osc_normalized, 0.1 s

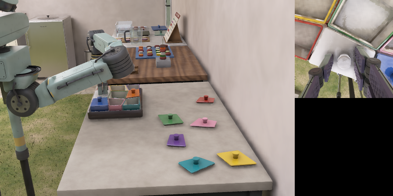R 435 362 904, 0 0 -100, 43 -90 0, 36. Base. Camera 712 -1125 1409, -4 94 -35, 100 3 -4

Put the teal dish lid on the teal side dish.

[0.004, -0.009, 0.042, 0.000, 0.000, 0.000, 0.40, 0.000, 0.000, 0.000]
